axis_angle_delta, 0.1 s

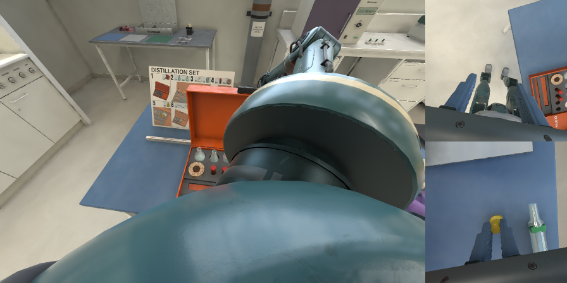R 267 -702 42, 19 13 -97, 55 -84 -1, 14. L 360 104 433, 9 1 -100, 0 -100 -1, 60. Base. Head -55 50. Camera 74 -63 570, 37 -53 -77, -82 -57 0

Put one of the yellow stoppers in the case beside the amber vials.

right position: 0.0 0.0 0.3; rotation: -0.20 -0.96 0.18 0.1; gripper: 1.0
base: 0.0 0.0 0.0
